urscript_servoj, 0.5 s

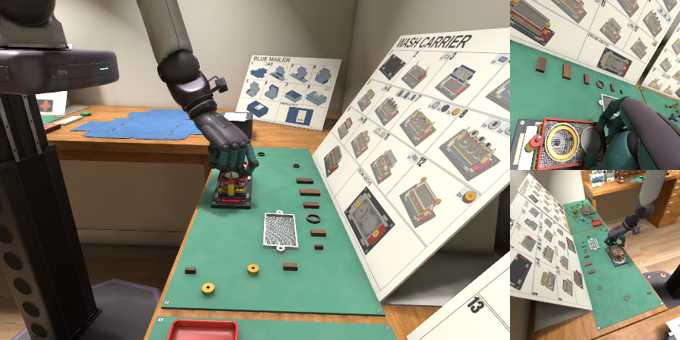R joints 12 53 13 117 31 -31 -24, 517 -21 934, 0 0 -100, 96 -29 0, 19, tips 17 23 107, 17 70 108, 6 44 64, -10 41 58, -22 42 52. Torso joints 855. Base. Camera 690 -547 1186, -21 89 -39, 97 24 3
servoj([0.2127, 0.9268, 0.2233, 2.0420, 0.5479, -0.5367, -0.4163])
rq_move(206)
set_thumb([0.017, 0.023, 0.107])
set_index([0.017, 0.070, 0.108])
set_middle([0.006, 0.044, 0.064])
set_ring([-0.010, 0.041, 0.058])
set_little([-0.022, 0.042, 0.052])
set_torso([0.855])
set_base([0.000, 0.000, 0.0000])

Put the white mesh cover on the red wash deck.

servoj([0.2061, 0.8892, 0.2165, 2.0545, 0.5668, -0.5123, -0.4260])
rq_move(201)
set_thumb([0.017, 0.022, 0.107])
set_index([0.017, 0.072, 0.108])
set_middle([0.006, 0.043, 0.067])
set_ring([-0.010, 0.041, 0.060])
set_little([-0.022, 0.041, 0.054])
